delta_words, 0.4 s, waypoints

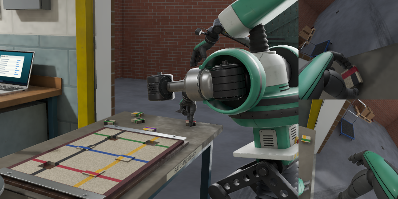R 252 172 1720, 0 100 2, -50 -2 86, 96, tips 15 -12 123, 21 106 124, 4 106 125, -13 107 122, -28 104 102. L 209 433 1618, 0 100 2, -8 2 -100, 62, tips 15 -8 124, 24 -85 125, 7 -85 126, -10 -40 66, -22 -39 59. Base. Camera 1248, 0 20 98, 100 -2 0

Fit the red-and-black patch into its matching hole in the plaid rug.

R right 0 tipaway 0 L near 2 tipaway 0 close 9t500495500i500505500m500505500r500500500l501500499 B500501500
